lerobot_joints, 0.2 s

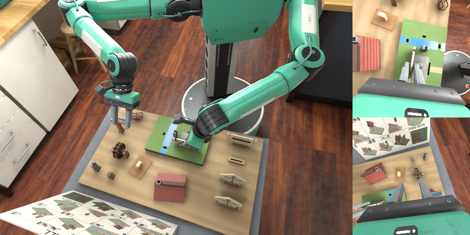R joints -6 97 7 123 -113 73 68, 514 -518 185, 46 -25 -85, -49 -87 0, 42. L joints 81 -16 -86 52 -81 72 -52, 568 -297 82, -19 -39 -90, -90 43 0, 14. Torso joints 527. Camera 987 -314 848, -57 -1 -82, 11 99 -9
{"right_j1.pos": -6.1, "right_j2.pos": 96.7, "right_j3.pos": 6.7, "right_j4.pos": 122.6, "right_j5.pos": -113.2, "right_j6.pos": 73.1, "right_j7.pos": 67.5, "right_grip.pos": 38, "left_j1.pos": 80.9, "left_j2.pos": -15.7, "left_j3.pos": -86.2, "left_j4.pos": 52.0, "left_j5.pos": -80.6, "left_j6.pos": 72.5, "left_j7.pos": -51.5, "left_grip.pos": 13, "t1.pos": 527.3}

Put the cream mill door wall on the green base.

{"right_j1.pos": -12.2, "right_j2.pos": 101.6, "right_j3.pos": 10.2, "right_j4.pos": 124.3, "right_j5.pos": -111.0, "right_j6.pos": 67.2, "right_j7.pos": 66.9, "right_grip.pos": 32, "left_j1.pos": 82.8, "left_j2.pos": -14.1, "left_j3.pos": -85.4, "left_j4.pos": 55.2, "left_j5.pos": -80.2, "left_j6.pos": 73.1, "left_j7.pos": -48.0, "left_grip.pos": 13, "t1.pos": 527.5}
